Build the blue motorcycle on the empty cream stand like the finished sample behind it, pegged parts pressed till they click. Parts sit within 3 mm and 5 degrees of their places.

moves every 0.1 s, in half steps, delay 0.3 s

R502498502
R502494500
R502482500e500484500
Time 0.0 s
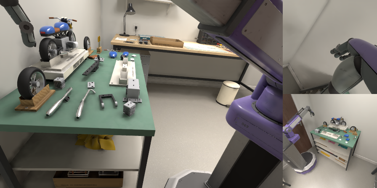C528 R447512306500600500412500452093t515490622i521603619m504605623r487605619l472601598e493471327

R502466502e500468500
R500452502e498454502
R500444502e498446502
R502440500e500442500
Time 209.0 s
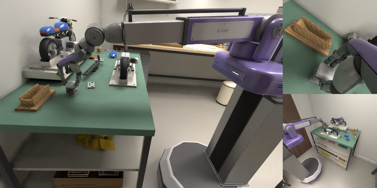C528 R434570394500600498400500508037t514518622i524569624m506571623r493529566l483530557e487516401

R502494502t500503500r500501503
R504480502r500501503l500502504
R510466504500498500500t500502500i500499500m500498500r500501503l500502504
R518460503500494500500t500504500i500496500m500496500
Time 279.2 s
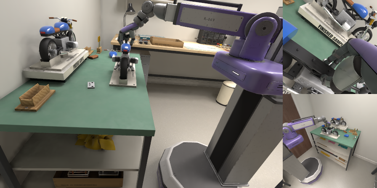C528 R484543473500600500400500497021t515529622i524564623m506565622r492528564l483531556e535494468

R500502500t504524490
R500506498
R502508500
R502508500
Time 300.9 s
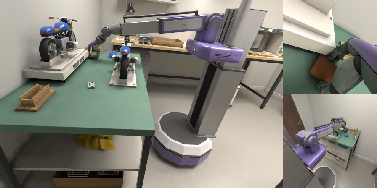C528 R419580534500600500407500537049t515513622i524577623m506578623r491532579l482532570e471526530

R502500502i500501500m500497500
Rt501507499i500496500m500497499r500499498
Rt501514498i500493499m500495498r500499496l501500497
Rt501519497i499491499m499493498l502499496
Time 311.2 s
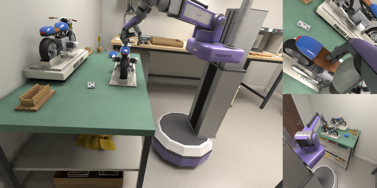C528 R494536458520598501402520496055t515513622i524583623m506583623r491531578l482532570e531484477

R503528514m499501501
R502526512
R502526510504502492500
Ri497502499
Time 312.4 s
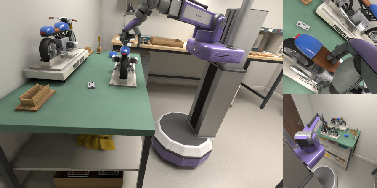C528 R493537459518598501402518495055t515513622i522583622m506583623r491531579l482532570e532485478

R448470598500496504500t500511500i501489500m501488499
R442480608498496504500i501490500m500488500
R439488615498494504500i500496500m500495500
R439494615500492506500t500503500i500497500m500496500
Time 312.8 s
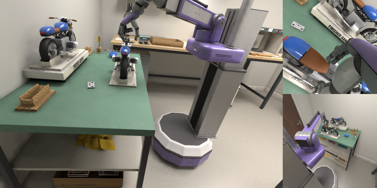C528 R488529467519598501402519494047t515516622i523577623m506579623r491531579l482532570e527479484

R441498615500492508500i500498500m500498500
R441500615500492508500t500503500i500498500
R441502615500490508500t500501500i500501500m500499500
R441506615498490508500t500506499i500498500m500497499r501500498l501500499
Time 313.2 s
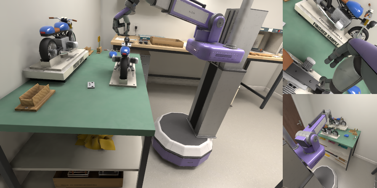C528 R475527489517599501402517489030t515524622i524569623m506569623r491531579l482532570e518477503

R439508615498490510500t500501500i500499500m501500500r500500499l501500500
R439508615500490510500t500502500i500499500m500499500
R441508615500490508500t500507498i500497499m500497499r500499498l501500499
R441510615498490508500t499500500i500501500m500501500r501500500l500500501
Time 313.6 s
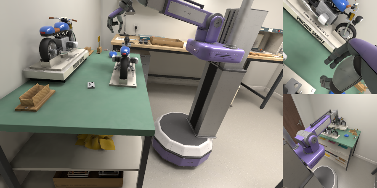C528 R462527512511599501402511482026t515527622i524567623m506567623r491531578l482532570e508479523

R441512613498492508500t500499500r501500500
R440514611500494508500t500497501r500500501
R439516613500494506500
R439516613500494506500r499500500
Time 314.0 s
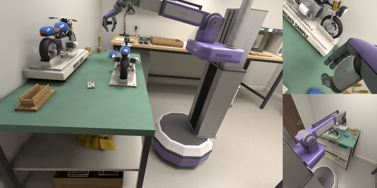C528 R449530536506600501403506475018t515532621i524564622m506564622r491531577l482532569e497481545

R438516611
R440518609500498502500
R444518600500498502500
R452516588
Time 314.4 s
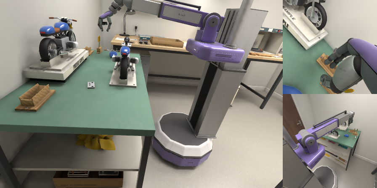C528 R435533559502600500405501470023t515529622i524567623m506567622r491531578l482532571e485485566

R463512566
R476508545
R489504520
hold
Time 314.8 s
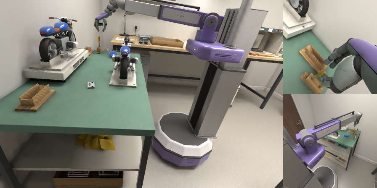C528 R423537579501600500405501469023t515529622i524567623m506567622r491531578l481532571e472488584

hold
R504496500
hold
hold
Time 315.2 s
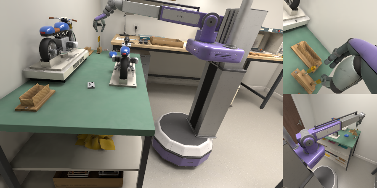C528 R419539585500600500405500469023t515529622i524567623m506567622r491531578l481532571e468489589

R499518486
R497540474
R497552472
R499552480
R502544490
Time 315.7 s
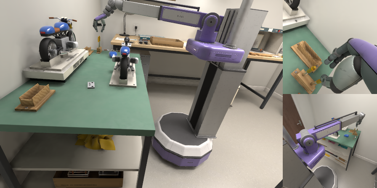C528 R419540585500600500405500469023t515529622i524567623m506567622r491531578l481532571e468490589

R502534498t500501500m500499500
R502520500t500504500i500496500m500496500
R502508502i500493499
Rt500504500i500496500m500496500
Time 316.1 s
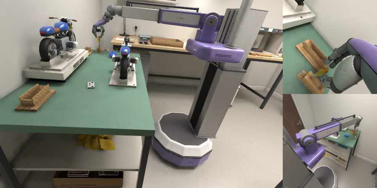C528 R418551580500600500405500469023t515529622i524567623m506567622r491531578l481532571e468500585

Rt500504500i500497499m500496500
R502498500t500504500i500499500m500496500
Rt500504500i500498499m500496500
Ri500499500
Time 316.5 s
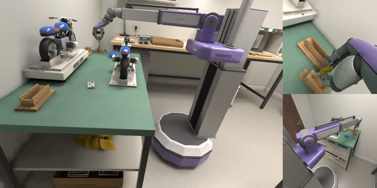C528 R418554580500600500405500469015t515532622i524561622m506563622r491531578l481532571e468502585

hold
Rt500499500
hold
Ri500499500
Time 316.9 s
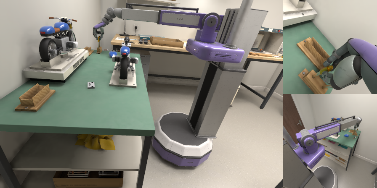C528 R418554580500600500405500469008t515536622i524560622m506559623r491531578l481532571e468503585

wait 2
R502476500t500501500i500502500
R504456500t500507498i499499500m500497499r500500498l501500499
R504444500t501513496i499496499m499494498r500499496l502500497
R504444498t501515494i499493498m499493497l502499496
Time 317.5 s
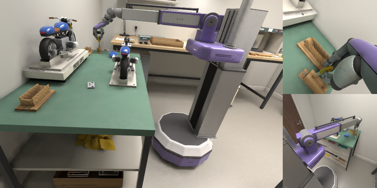C528 R418554580500600500405500469009t515535622i524560622m506558623r491531578l481532571e468503585

R508452490502500502500r500499496l502499496
R515458477506496502500t499492503i501504501m501504502r500501502l500501503
R530454451510494502500i501503501
R543444424514492501500r500501503
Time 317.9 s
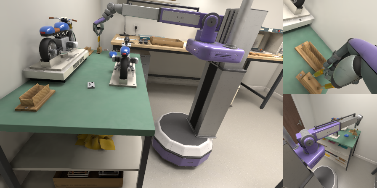C528 R419544580500600500405500469000t516545619i523557622m506554621r491531576l482531568e468494585

R556444406514490499500i500499500
R562446397514490499500
R566450393514492499500
R566454391512494500500
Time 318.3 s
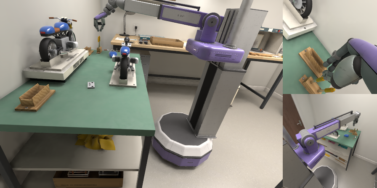C528 R424535571499600507406501465005t515539622i524559622m507557623r491532578l482532570e474486574

R566458393510494498500
R566460395508494498500
R568460393508494498500
R570464391510494498500
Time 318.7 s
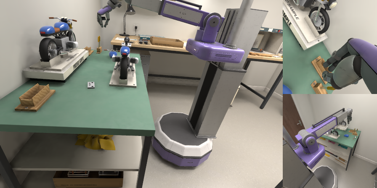C528 R437524550498599517408505460005t515537622i524558622m507557623r491532579l482532570e487477553

R570468391510494498500
R570472393510492498500
R570474395512492498500
R572478393514492497500
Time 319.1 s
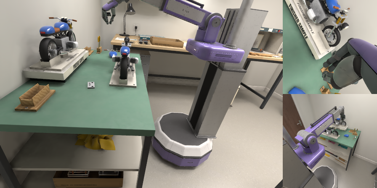C528 R451516528498597524410509457005t515537622i524558622m507557623r491532579l482532570e500470532

R572486397516492495500
R570498407516490495500
R555508430512492496500
R540516456508494496500
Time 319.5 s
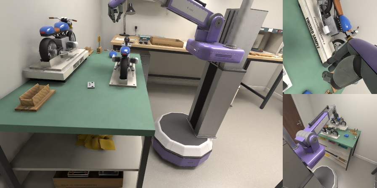C528 R466511506497594533412514454005t515537622i524558622m507557623r491532579l482532570e513466511

R521526485
R508530506
R502520512
R500506508500500500500
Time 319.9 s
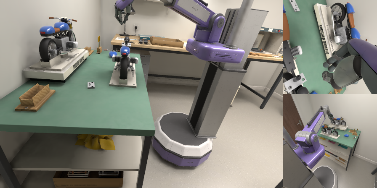C528 R478512490498591542416521450005t515537622i524558622m507557623r491532579l482532570e523467496

hold
hold
hold
hold
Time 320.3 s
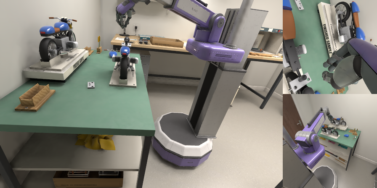C528 R478517491498591542416521450005t515537622i524558622m507557623r491532579l482532570e524470496

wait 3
R487514519490496496500
R471534535478492491500
R456556554465486485500
R448572562457482482500
R449586564453482480500
R456594560453484480500
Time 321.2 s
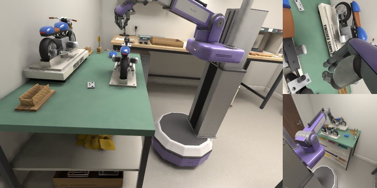C528 R476520494500593536418520447005t515537622i524558622m507557623r491532579l482532570e519472502

R468600553457488480500
R480606545459490482500
R491600532465492485500
R499588524472492489500
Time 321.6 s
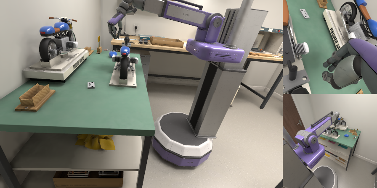C528 R466538505512599506428513432005t515537622i524558622m507557623r491532579l482532570e502487526

R503566516482494493500
R502544510488498496500
R504520506494500498500
hold
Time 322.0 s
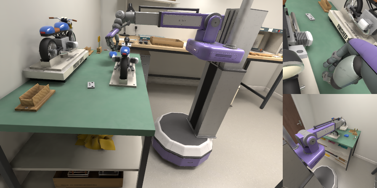C528 R463558511524596482434503425006t515537622i524558622m507557623r491532579l482532570e492509542

hold
hold
hold
hold
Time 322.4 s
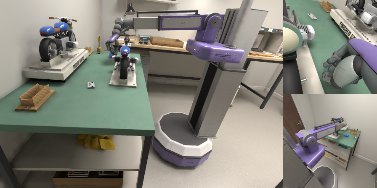C528 R464564512526594477435500424006t515537622i524558622m507557623r491532579l482532570e491515545

hold
R502498498
hold
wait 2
R487492523506508502500
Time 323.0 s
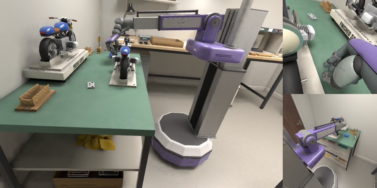C528 R464564512526594477435500424006t515537622i524558622m507557623r491532579l482532570e491515545

R470486547514520503500
R453480572520530507500
R444476588526538509500
R438474597530540511500
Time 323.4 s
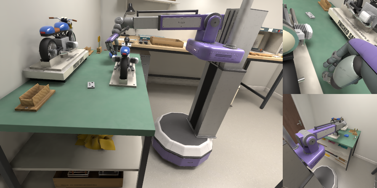C528 R462564515524595479432501427006t515537622i524558622m507557623r491532579l482532570e491514545

R434474599530542511500
R434474599530542511500
R432474601530544511500
R432472599533544513500
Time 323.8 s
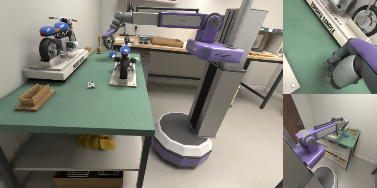C528 R449559533515599492415508448006t515537622i524558622m507557623r491532579l482532570e489507551

R434474597533542513500
R432472599532542511500
R434474597530542511500
R438476589528538511500
